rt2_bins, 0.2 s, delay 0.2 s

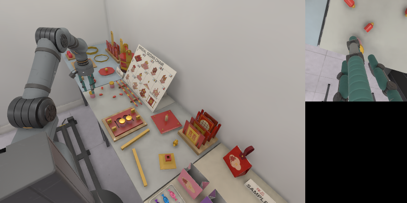R 583 -318 820, 0 0 -100, -43 -90 0, 52. Base. Camera -294 -171 1505, 57 -44 -70, -57 -82 5

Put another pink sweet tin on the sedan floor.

0 128 128 120 128 128 128 152 128 128 128
